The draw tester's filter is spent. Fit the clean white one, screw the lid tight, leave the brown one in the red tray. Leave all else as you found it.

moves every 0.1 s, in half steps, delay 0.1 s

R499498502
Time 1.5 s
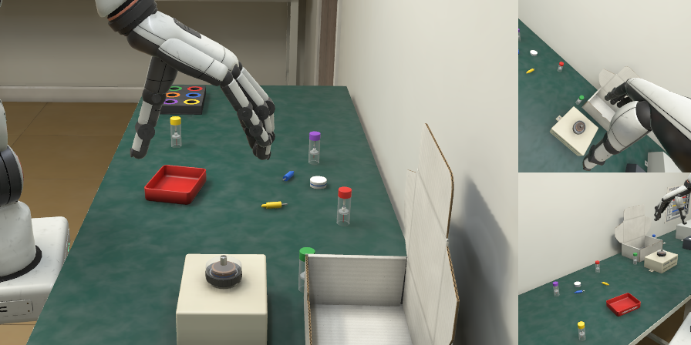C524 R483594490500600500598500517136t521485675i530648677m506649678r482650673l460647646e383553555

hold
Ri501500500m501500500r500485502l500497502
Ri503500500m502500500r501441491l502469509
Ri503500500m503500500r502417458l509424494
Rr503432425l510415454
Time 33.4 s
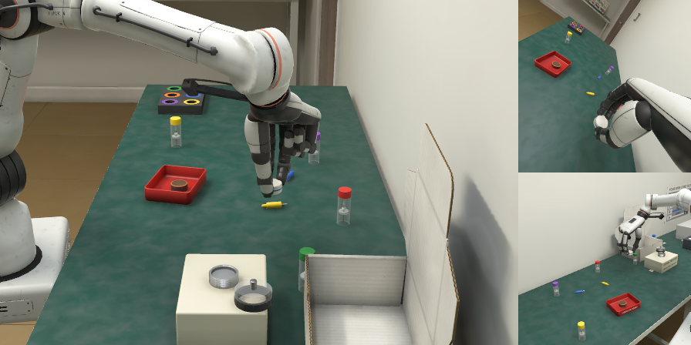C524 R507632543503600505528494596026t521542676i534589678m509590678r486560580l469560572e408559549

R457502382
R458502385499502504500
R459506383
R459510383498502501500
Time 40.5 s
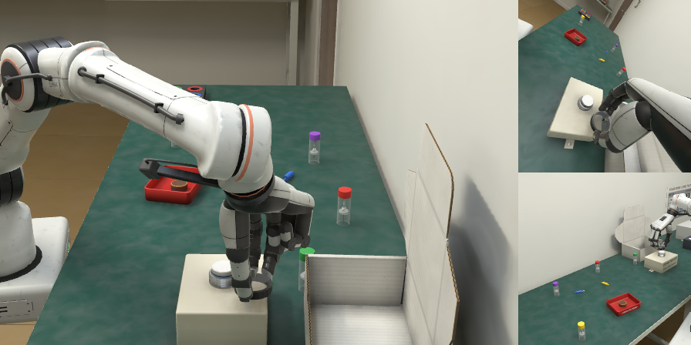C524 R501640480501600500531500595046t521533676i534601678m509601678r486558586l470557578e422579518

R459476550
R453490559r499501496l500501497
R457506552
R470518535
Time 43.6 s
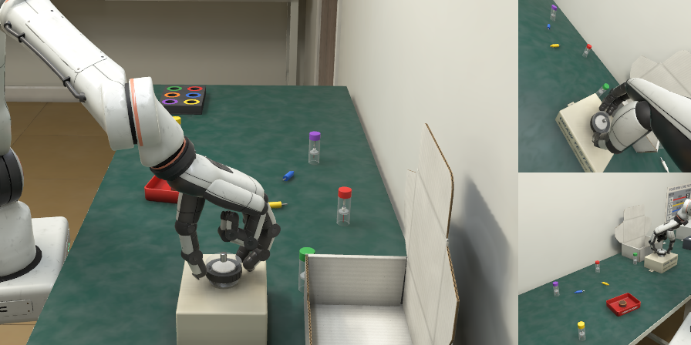C524 R490642493500600500590500544054t521529677i534604678m508604678r486560579l469560572e393555546

R500500500500428500500t501496500i500504500r500498510l500499505
R500500500501412502500l500499503
R500500500501408502500t500501500r500499506l500500502
R493500517501428502500t500501500r500500503l501500502
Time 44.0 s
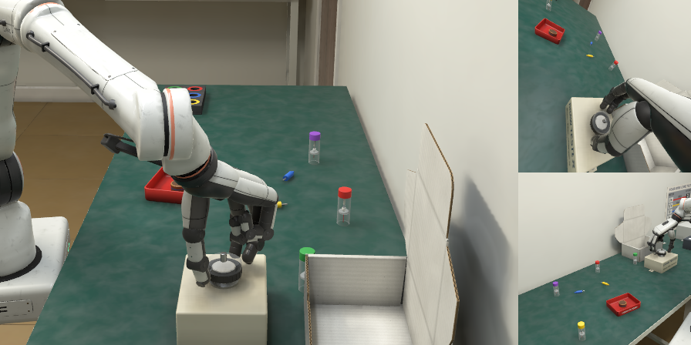C524 R490643493501600499553501585069t521521677i534611678m508611678r486557590l469556579e402560536

R478500552503464503500r500500503l501500502
R477498576503490505500l501500502
R496498580l500500503
R527500569t498509500
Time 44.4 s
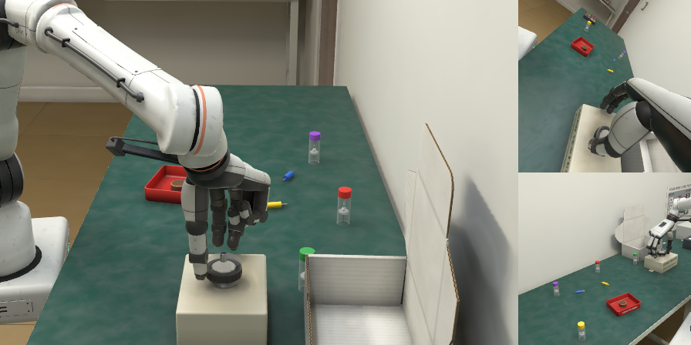C524 R487643504500600499531501595076t525514677i534611678m508611678r486557594l470556582e405561537

R554500542t493510499l500500502
R565500505t490506499
R561500471501498498500t488500499
R540502445t491494500
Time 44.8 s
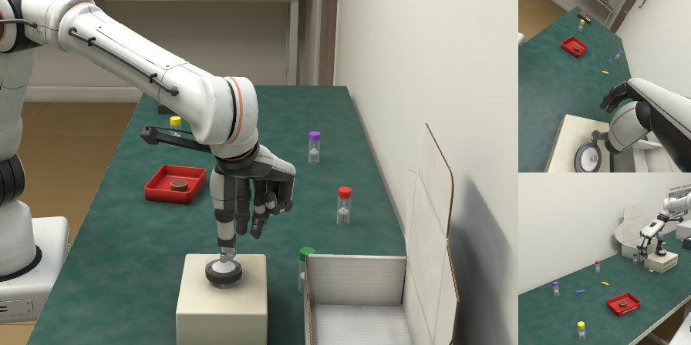C524 R498643511499600500531501595059t523531676i534611678m508611678r486557594l470556584e409562539

R504502432t495491501
R473502437t499490501
R443500460t503491501
R433500494t507493501
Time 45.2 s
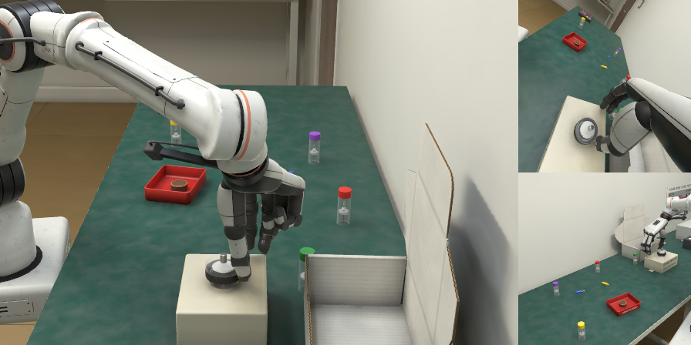C524 R498643498500600500530500595068t512522676i534611678m508611678r486557594l470556584e415567531

R437498529t510499501
R458500554t511505501
R492500569t508510501
R525500562t502513500
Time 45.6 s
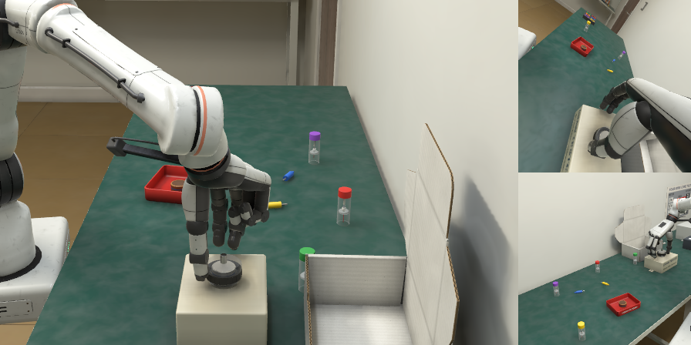C524 R487643502501600499531501595080t522510677i534611678m508611678r486557594l470556584e405561537

R554500542t497514500
R566500510t493509499
R561500473t490502500
R540502445t491497500
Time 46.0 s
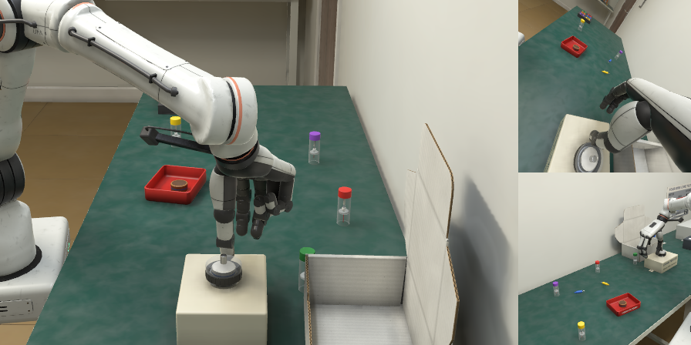C524 R498643511499600499531501595059t527531676i534611678m508611678r486557594l470556584e409562539

R505502430t493492500
R471502437t497489501
R444502458t502488501
R431500492t507491501
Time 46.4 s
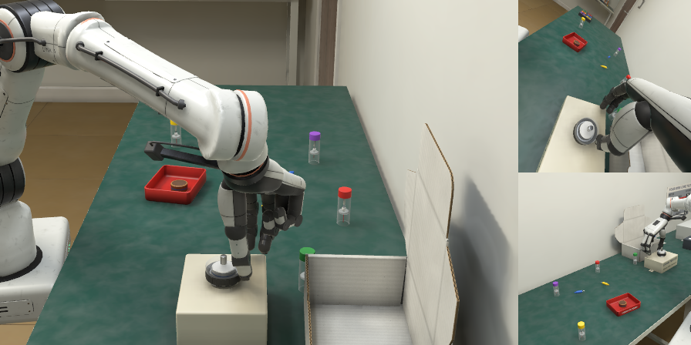C524 R498643498500600500530500595066t512524676i534611678m508611678r486557594l470556584e415567531

R435500528t511497501
R458500556t511504501
R491500570t507509500
R525500562t502512500
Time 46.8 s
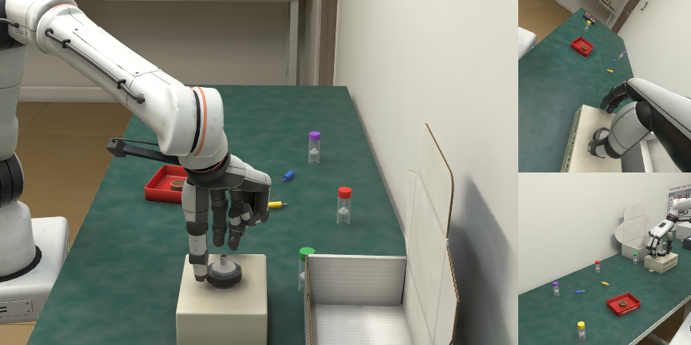C524 R487644504501600499531501595079t525511677i534611678m508611678r486557594l470556584e405561537

R555500540t497513500
R565500507t493509500
R565500474t487507500
R540502445t488497500
